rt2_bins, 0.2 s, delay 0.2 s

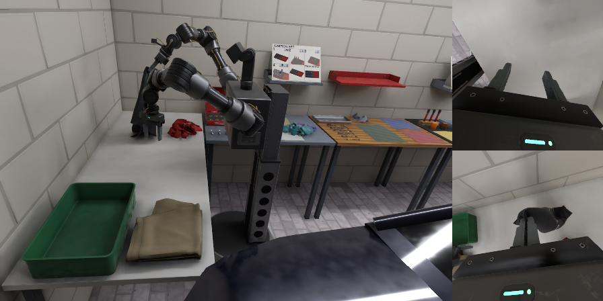R 568 -244 1302, 66 2 -75, 1 -100 -2, 3. L 517 148 1062, 0 0 -100, 90 -44 0, 65. Base. Camera 334 1353 1626, -13 -88 -46, -99 11 7

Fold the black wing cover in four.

0 122 151 156 128 114 136 247 128 128 128 128 128 128 105 128 128 128
